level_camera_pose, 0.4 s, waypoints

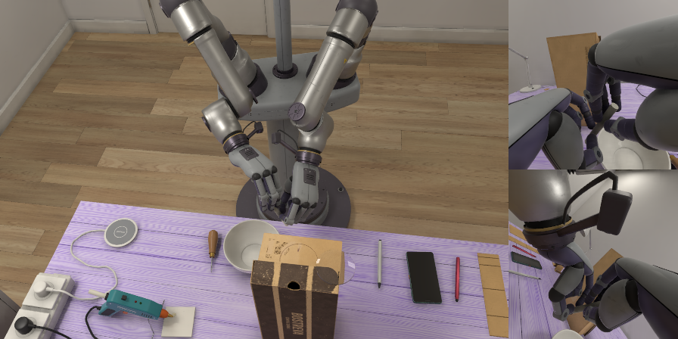R -40 911 661, 21 83 -52, 51 -55 -66, 3, tips 17 40 136, 23 60 138, 6 60 138, -12 55 134. L -22 961 644, -50 81 -29, -21 21 95, 0, tips 17 -39 114, 24 -62 115, 5 -33 88, -11 -28 78. Camera 1095, -7 76 64, 100 9 0
R490728415521583448551445434003t500500500i500500500m500500500r500500500 L494740411450581471479521595000t500500500i500500500m500500500r500500500

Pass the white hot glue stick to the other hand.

R490728415521583448551445434000t501511496i499492497m500495498r500501500 L494740411450581471479521595003t500509500i501490500m500499504r500499504
